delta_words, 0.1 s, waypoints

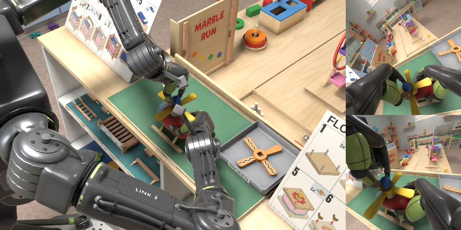R 30 918 811, -52 68 52, 69 -2 72, 44, tips 16 18 124, 21 77 126, 4 76 126, -12 71 121, -28 88 110. L 8 836 837, -1 100 0, -63 -1 -78, 12, tips 14 -28 124, 15 -64 125, 6 -45 63, -10 -43 56, -22 -41 51. Base. Camera 994, 0 73 68, 100 0 0

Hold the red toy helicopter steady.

R down 6 near 1 tipnear 1 close 14t496533490i499479496m500488497r501497499l500501500 L right 2 cw 42 close 12t503481495i503517495m500500500r501501500l501501501 B500500500
